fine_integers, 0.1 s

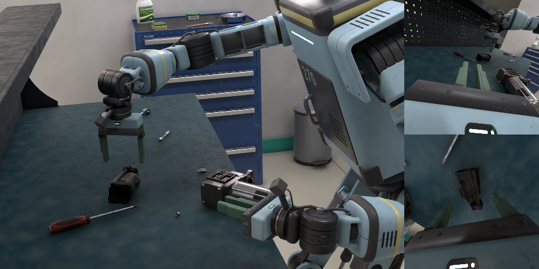R 610 -91 111, 0 -3 -100, 94 -34 1, 91. L 404 310 141, 70 -71 1, -71 -70 0, 18. Base. Camera 596 1384 697, -13 -93 -34, -99 15 -5
60952,-9118,11120,25518,17912,-274,9051,40443,31049,14141,17455,-7273,17678,1757,0,0,0

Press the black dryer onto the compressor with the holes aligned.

60876,-9061,10907,25509,17904,-200,9051,40391,31061,14156,17467,-7279,17670,1757,0,0,0
